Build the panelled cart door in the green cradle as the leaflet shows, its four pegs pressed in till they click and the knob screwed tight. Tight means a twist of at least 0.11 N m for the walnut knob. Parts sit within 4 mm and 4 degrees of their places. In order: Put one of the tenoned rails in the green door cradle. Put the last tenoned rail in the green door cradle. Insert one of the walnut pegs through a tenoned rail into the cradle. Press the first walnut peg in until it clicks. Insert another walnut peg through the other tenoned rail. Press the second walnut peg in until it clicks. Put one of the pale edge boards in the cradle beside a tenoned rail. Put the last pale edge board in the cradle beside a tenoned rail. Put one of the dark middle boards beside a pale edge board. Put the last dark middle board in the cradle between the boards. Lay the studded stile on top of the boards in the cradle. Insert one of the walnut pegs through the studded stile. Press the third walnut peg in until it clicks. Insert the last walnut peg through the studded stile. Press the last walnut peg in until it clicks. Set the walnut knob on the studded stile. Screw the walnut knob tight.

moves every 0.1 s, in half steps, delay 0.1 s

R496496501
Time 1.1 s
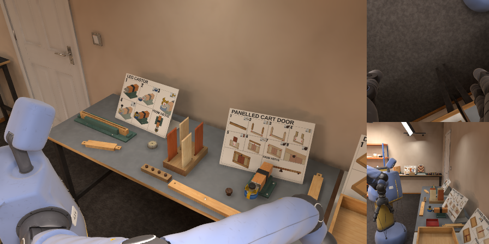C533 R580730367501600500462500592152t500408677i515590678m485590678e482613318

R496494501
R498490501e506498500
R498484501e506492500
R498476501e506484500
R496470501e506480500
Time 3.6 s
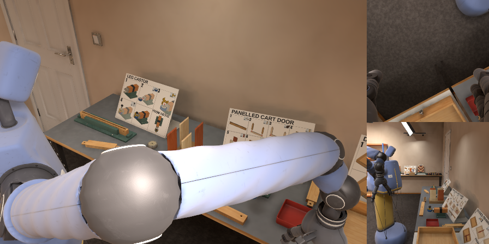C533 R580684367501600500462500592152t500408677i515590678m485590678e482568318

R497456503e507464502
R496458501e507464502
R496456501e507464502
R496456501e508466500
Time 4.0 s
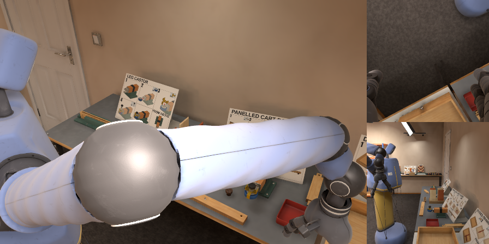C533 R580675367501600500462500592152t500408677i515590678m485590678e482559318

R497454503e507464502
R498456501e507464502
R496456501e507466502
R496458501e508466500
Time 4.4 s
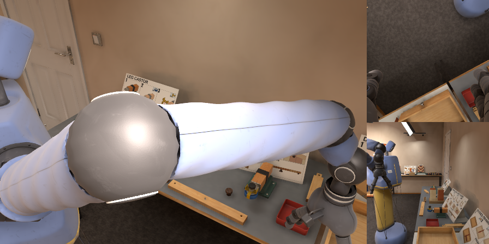C533 R580666367501600500462500592152t500408677i515590678m485590678e482550318

R497452503e507462502
R496454501e507462502
R496456501e506464500
R496454501e506464500
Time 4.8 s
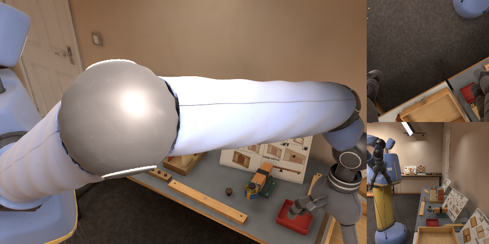C533 R580656367501600500462500592152t500408677i515590678m485590678e482539318

R497452503e507464502
R497456503e507466502
R496460501e509468502
R496456501e507466502
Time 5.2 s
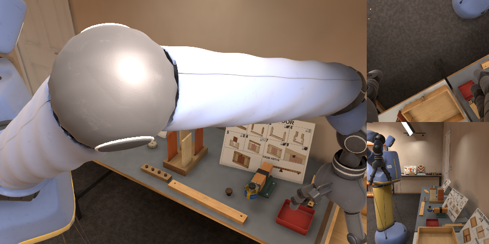C533 R580647367501600500462500592152t500408677i515590678m485590678e482530318

R496456501e507466502
R496458501e507466502
R496458501e509466502
R496458501e509466502
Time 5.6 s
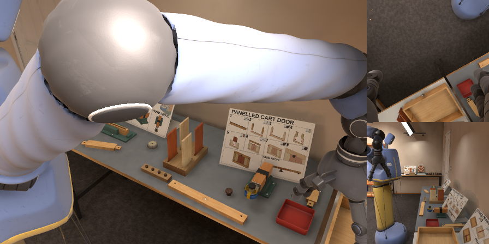C533 R580640367501600500462500592152t500408677i515590678m485590678e481524318

R497460503e508468500
R497466503e510470499
R496472501e510476499
R496480501e508488500
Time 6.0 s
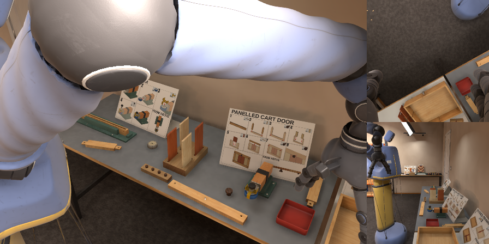C533 R580632367500600500462500592152t500408677i515590678m485590678e482514318

R496488501e506498500
hold
hold
R496494501
B499501505
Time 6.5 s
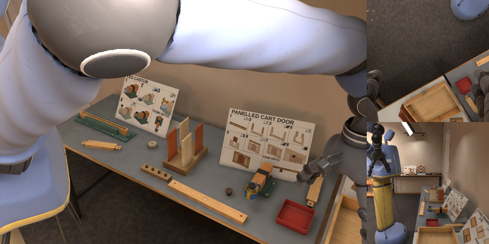C533 R580630367500600500462500592152t500408677i515590678m485590678e482513318

B497502516
B495504529
B493505541
B491507552
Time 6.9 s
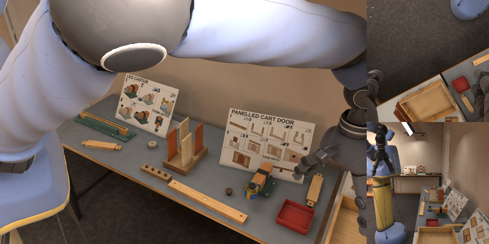C533 R581630377501600501458500591152t500408677i515590678m485590678e486513324

B489508561
B488509569
B487510574
B487510577
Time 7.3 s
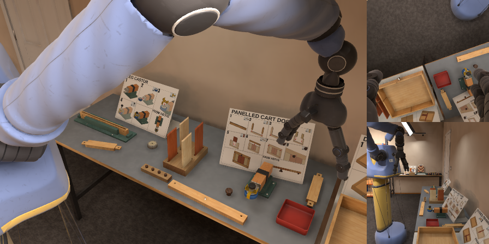C533 R583630419500600500442500582152t500408677i515590678m485590678e498513349

B487510578
B487510575
B487509569
B489508563
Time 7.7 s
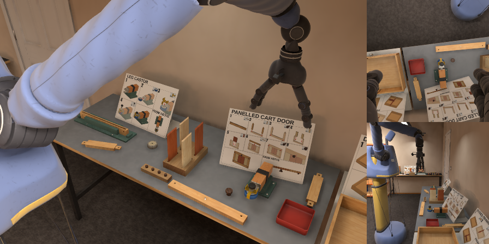C533 R574630471500600500426500567152t500408677i515590678m485590678e507513384

B491507553
B493506542
B495504530
B497502517
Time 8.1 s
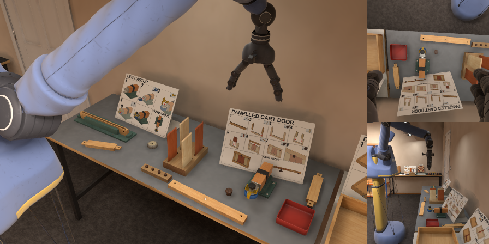C533 R560630506500600500416500554152t500408677i515590678m485590678e508513410

hold
hold
hold
hold
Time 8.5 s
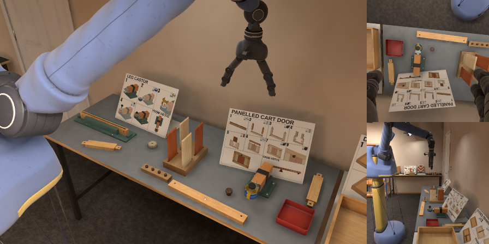C533 R558630512500600500414500551152t500408677i515590678m485590678e508513415

hold
hold
hold
R497496497
